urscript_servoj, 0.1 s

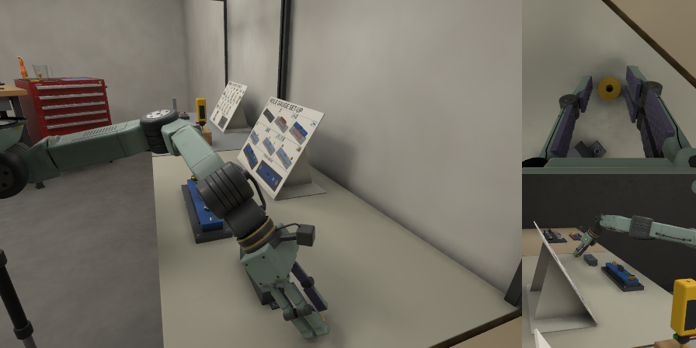R joints 8 102 95 87 108 59 -52, 680 -566 829, 40 -50 -77, -78 -63 -1, 41. Torso joints 544. Camera 425 -815 1206, 47 80 -37, 86 -50 2
servoj([0.1367, 1.7797, 1.6509, 1.5176, 1.8935, 1.0244, -0.9116])
rq_move(167)
set_torso([0.544])

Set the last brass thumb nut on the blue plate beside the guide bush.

rq_move(252)
